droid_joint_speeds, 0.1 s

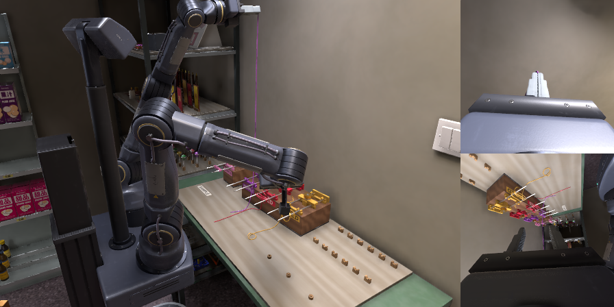R joints 27 -4 -10 101 35 83 -109, 369 -318 1081, 37 70 -62, -89 46 -1, 50. L joints -49 37 53 27 -115 74 -126, 487 -43 1561, 100 -7 3, -7 -95 31, 0. Torso joints 451. Base. Camera -165 -977 1522, 47 80 -37, 86 -51 -2

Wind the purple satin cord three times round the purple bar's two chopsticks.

[0.00, 0.00, 0.00, 0.00, 0.00, 0.00, 0.00, 0.55, 0.00, 0.00, 0.00, 0.00, 0.00, 0.00, 0.00, 1.00, 0.000, 0.000, 0.000, 0.00]
